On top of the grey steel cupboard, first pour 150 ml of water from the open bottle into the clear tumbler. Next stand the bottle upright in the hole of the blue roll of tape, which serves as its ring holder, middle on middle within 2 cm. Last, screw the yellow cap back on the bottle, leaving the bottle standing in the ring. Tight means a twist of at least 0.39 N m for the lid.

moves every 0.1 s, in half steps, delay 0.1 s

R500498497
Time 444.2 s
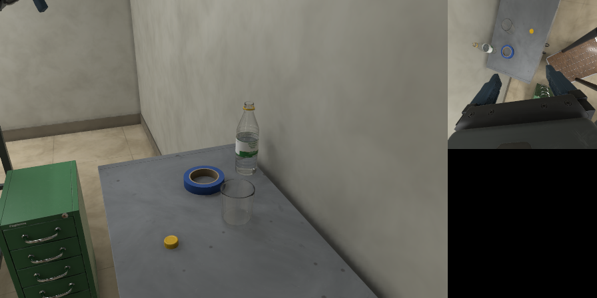C528 R421522449541590486437517424094e352516517

R510510500496498495500
R527530505490496490500
R542548508485492487500
R553560512479490483500
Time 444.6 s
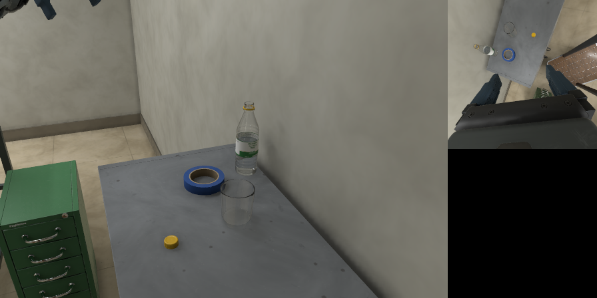C528 R425527450545587482439515422094e352521518

R557566514478490482500
R558570513478490479500
R558568513478490479500e499634496
R560568514478488479500
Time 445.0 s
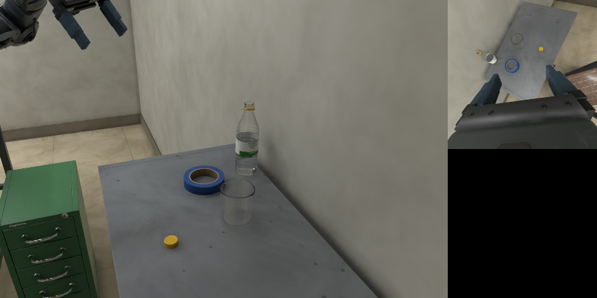C528 R438543453559576472448510415094e351544521

R557566514480488480500
R551558513481490482500
R541548511483492485500
R532536508489494489500
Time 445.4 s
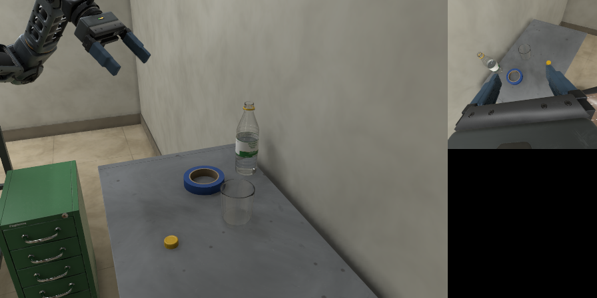C528 R450557456571562466456502410094e351572516

R520520502494496492500
R507506499
hold
hold
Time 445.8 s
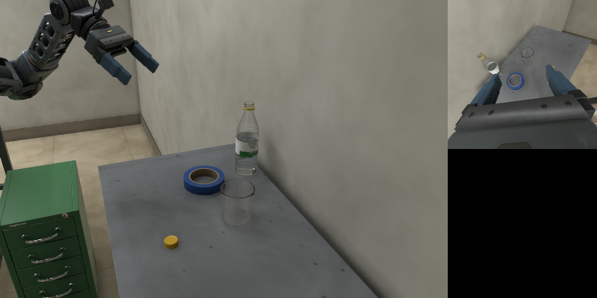C528 R454561457574557466458500409094e350583512

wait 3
R499494496
hold
hold
R503500500
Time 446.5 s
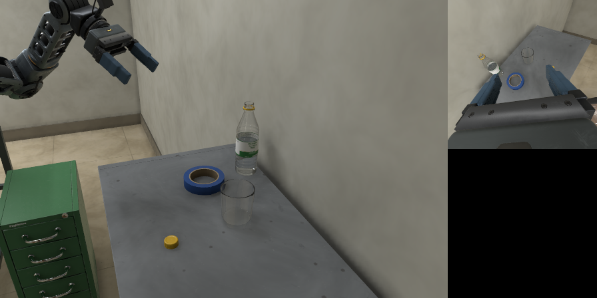C528 R454561457574557466458500409094e350582512

R519516508500494497500
R536534517498486494500
R550550525498482491500
R559560530499480488500
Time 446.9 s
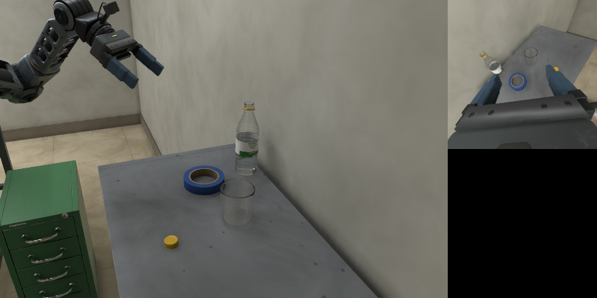C528 R458565459577555469463501407094e350587510

R563564532499478488500
R563564532499476488500
R563564532499476488500
R563564532499476488500
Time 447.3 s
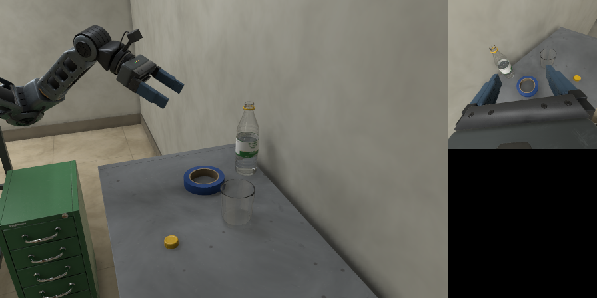C528 R470578466585549480476501403094e352602501

R562564533499476488500
R562562533499478488500
R557558531499478488500
R551552529500480490500
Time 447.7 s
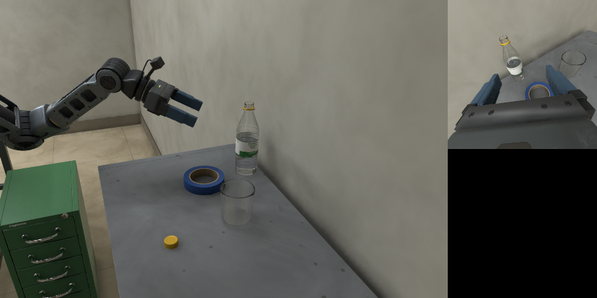C528 R486594474591541496496501400094e356615489

R540540522501484492500
R530528515499488493500
R513512507
R503500500
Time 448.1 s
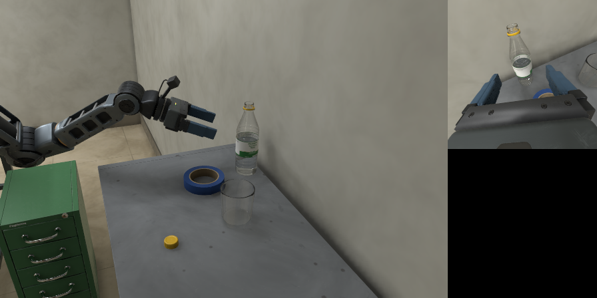C528 R495604479593535507508500400094e360623480

hold
hold
R522510503
R548524506
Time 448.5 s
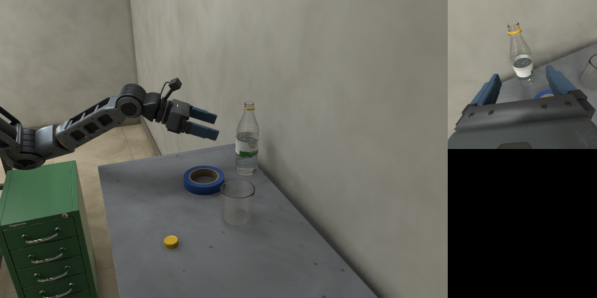C528 R496605480593535508508500400094e361623479

R562530505502500499500
R565532505
R559528504e542486505
R552522502e539486505
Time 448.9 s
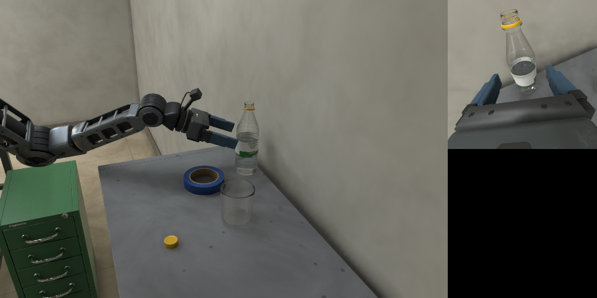C528 R510613482593535508508500400094e369621480

R548518503e537486502
R545514503e534486501
R538510503500498497500e532486502
R531508501e527488502
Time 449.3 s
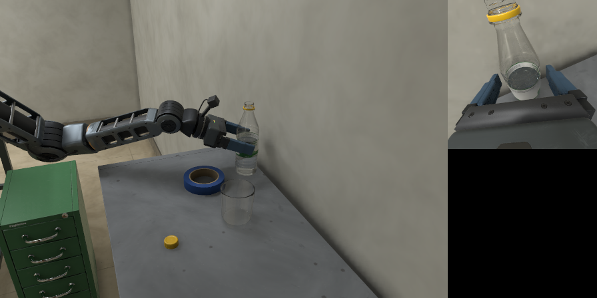C528 R521618483594534508509500400094e378617481

R518504501500500500500e517494499
Re507498499
R499496498
hold
R498496497500500500465
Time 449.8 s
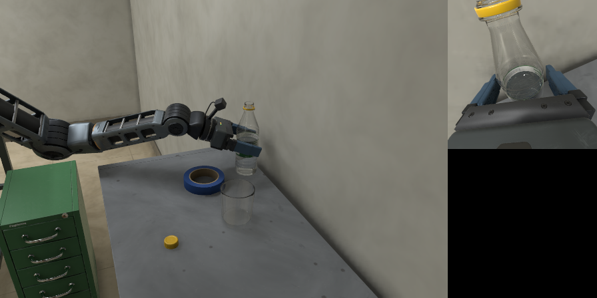C528 R525619483594534508509500400094e382616481

hold
hold
hold
hold
hold
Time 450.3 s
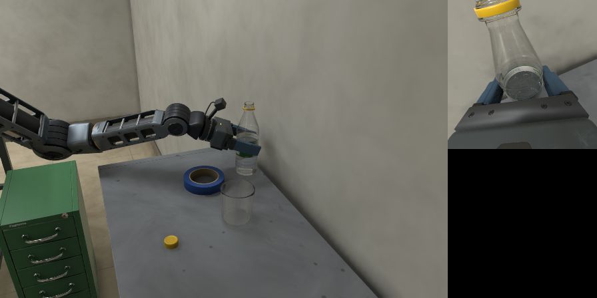C528 R524619483594534508509500400073e382616481

hold
hold
hold
hold
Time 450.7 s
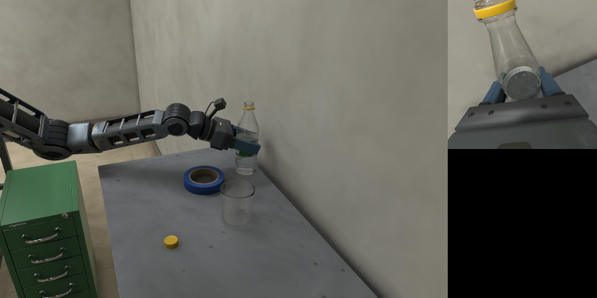C528 R524619483594534508509500400063e382616481

R497468492495504504500
R493438485489510506500
R487422474486516508500
R482424464483520511500
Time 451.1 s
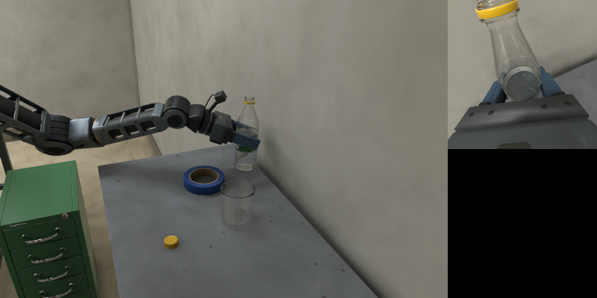C528 R524613481593537504506496400062e383612484

R475442449480522510500e501454543
R471462437479524512500
R466478430477524513500
R463484430476526514500
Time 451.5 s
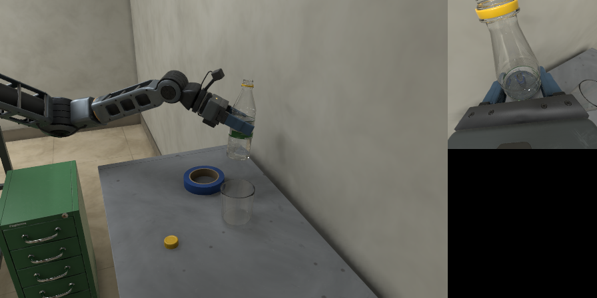C528 R519601471589543483490481402063e383603493

R464488429476526514500
R464488429476524514500
R463490427477524513500
R462492428477526513500
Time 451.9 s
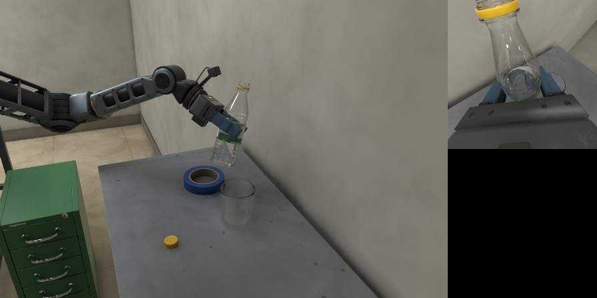C528 R511599456578547459476462411063e383601495

R462496428476526514500
R464500429476524514500
R463506430476524514500
R460512430474526513500
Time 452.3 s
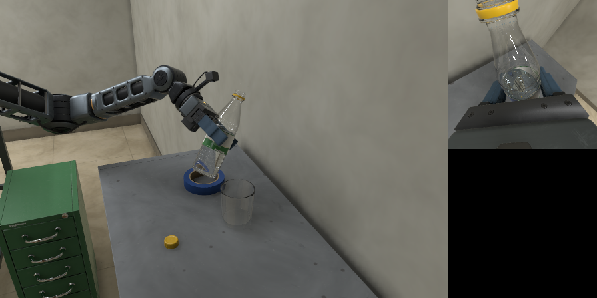C528 R503598440564544437465444425063e383602494

R461516431474526513500
R463520430476524514500
R461522431478524514500
R460524432477524513500
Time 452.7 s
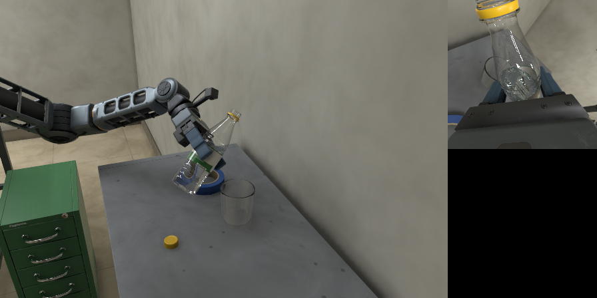C528 R495602425546536418458428445063e384608488

R460524432476524514500
R462524436477524516500
R468522446480520516500
R474520457481516518500
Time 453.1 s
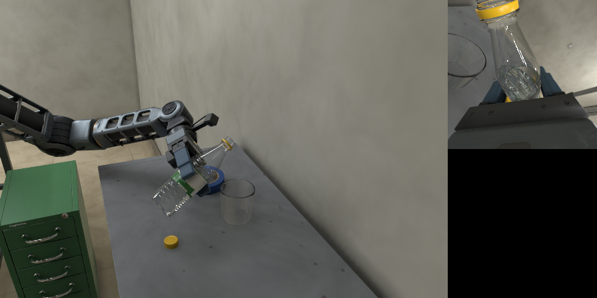C528 R486608410526524406458415467063e385614481

R482518471482510519500
R488516481485506520500
R491514489488504520500
R494514492489502521500
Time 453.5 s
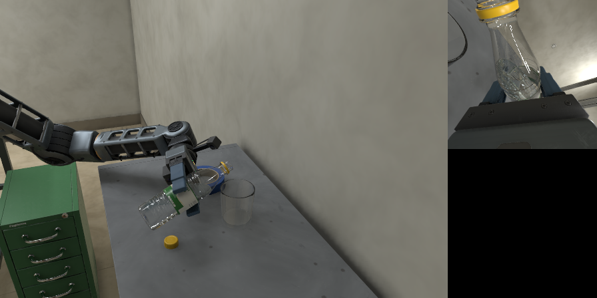C528 R482613404515513402469407483063e386618476

R496512495490500520500
R496508498492500516500
R497502500496500508500
hold
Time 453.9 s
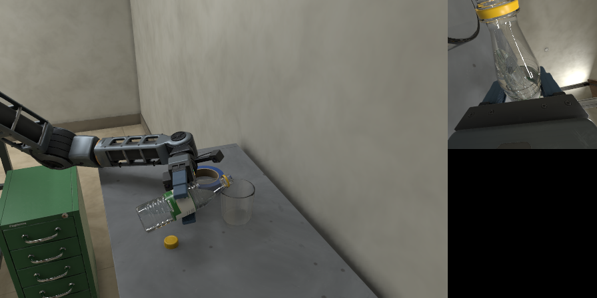C528 R481616403512507401482402491063e386619474

hold
R499496498
hold
hold
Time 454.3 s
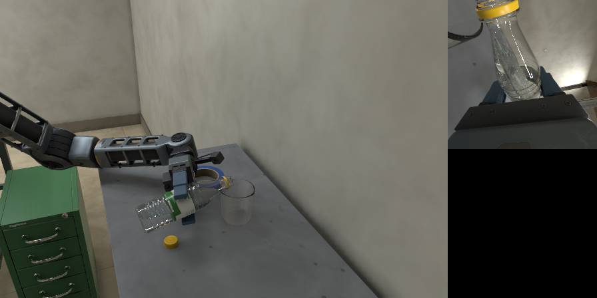C528 R481617403512507401483402491063e386619474

hold
hold
hold
hold
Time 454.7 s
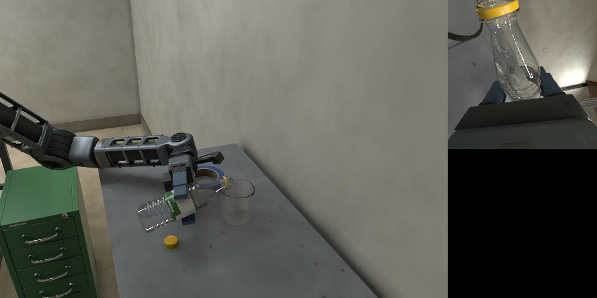C528 R481617403512507401483402491063e386619474

hold
hold
hold
hold
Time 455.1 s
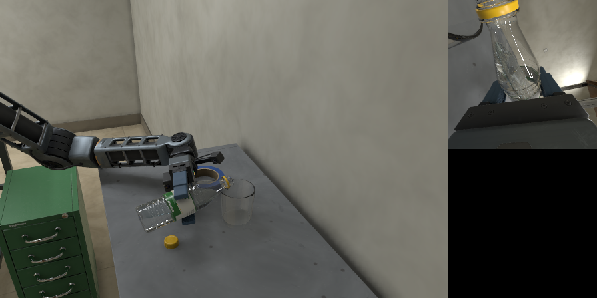C528 R481617403512507401483402491063e386619474

hold
hold
hold
hold
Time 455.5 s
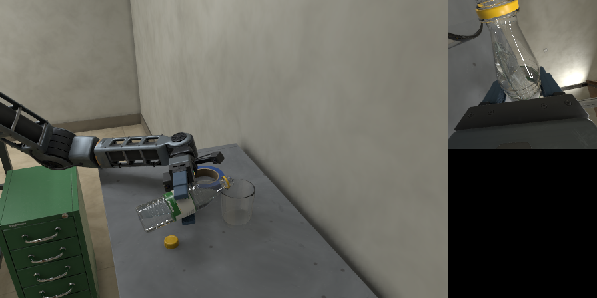C528 R481617403512507401483402491063e386619474

R499496498498500501500
R498490497497500505500
R496484498495500509500
R496482498493498513500e498504494
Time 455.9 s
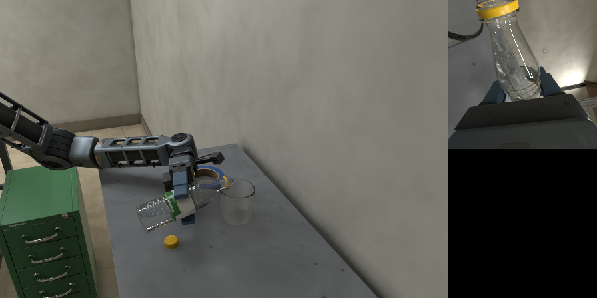C528 R481616403512506401484402492063e386620474

R499480498491498515500
R499478498492500516500
R499478498492500516500
R498484497495500509500
